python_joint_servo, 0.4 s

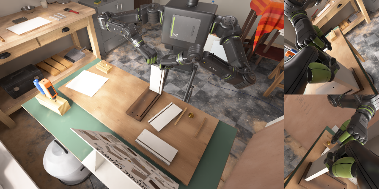R joints 69 65 -68 133 97 -52 -19, 330 -104 1028, 8 17 -98, 15 97 18, 0, tips 35 65 102, 21 42 63, 5 40 64, -10 37 59, -22 37 55. L joints 61 31 -56 118 91 -71 -23, 342 -19 1028, 1 -19 -98, 15 97 -18, 0, tips 35 -65 102, 20 -42 64, 5 -41 64, -10 -38 59, -22 -38 55. Torso joints 446. Base. Camera 1025 149 1594, -61 -27 -74, -42 91 1
right.servo_j([1.208, 1.132, -1.179, 2.326, 1.693, -0.908, -0.324])
right.gripper.move(0.000)
right.move_thumb(0.035, 0.065, 0.102)
right.move_index(0.021, 0.042, 0.063)
right.move_middle(0.005, 0.040, 0.064)
right.move_ring(-0.010, 0.037, 0.059)
right.move_little(-0.022, 0.037, 0.055)
left.servo_j([1.058, 0.546, -0.984, 2.053, 1.583, -1.236, -0.401])
left.gripper.move(0.000)
left.move_thumb(0.035, -0.065, 0.102)
left.move_index(0.020, -0.042, 0.064)
left.move_middle(0.005, -0.041, 0.064)
left.move_ring(-0.010, -0.038, 0.059)
left.move_little(-0.022, -0.038, 0.055)
torso.move(0.446)
base.move(0.000, 0.000, 0.000)

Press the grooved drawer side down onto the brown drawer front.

right.servo_j([1.275, 1.129, -1.137, 2.321, 1.780, -1.018, -0.291])
right.move_thumb(0.035, 0.066, 0.101)
right.move_index(0.021, 0.042, 0.064)
right.move_middle(0.005, 0.041, 0.067)
left.servo_j([1.124, 0.543, -0.962, 2.056, 1.641, -1.310, -0.349])
left.move_index(0.021, -0.042, 0.064)
left.move_middle(0.005, -0.042, 0.066)
left.move_little(-0.021, -0.037, 0.055)
